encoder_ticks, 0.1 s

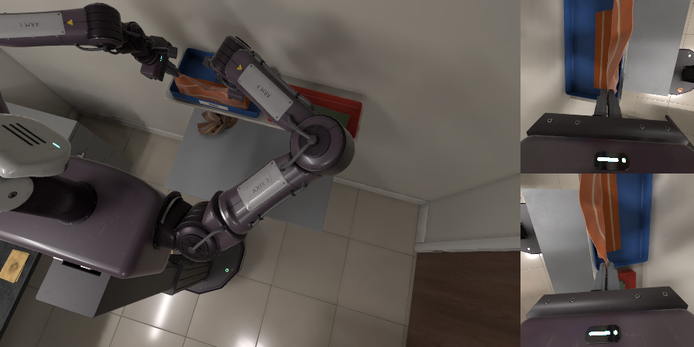R joints 132 40 -125 110 -61 14 68, 528 -157 1269, 29 11 -95, 96 0 29, 2. L joints 121 33 -111 106 -63 11 74, 526 67 1269, 27 -20 -94, -96 0 -28, 2. Torso joints 942. Base. Camera 62 -351 2041, 27 8 -96, 28 -96 0
3547,2503,629,3298,1357,2210,2817,2,3423,2419,787,3253,1330,2178,2893,2,942,0,0,2048

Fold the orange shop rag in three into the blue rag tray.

3542,2504,629,3303,1356,2211,2820,3,3416,2422,787,3262,1333,2170,2898,2,942,0,0,2048
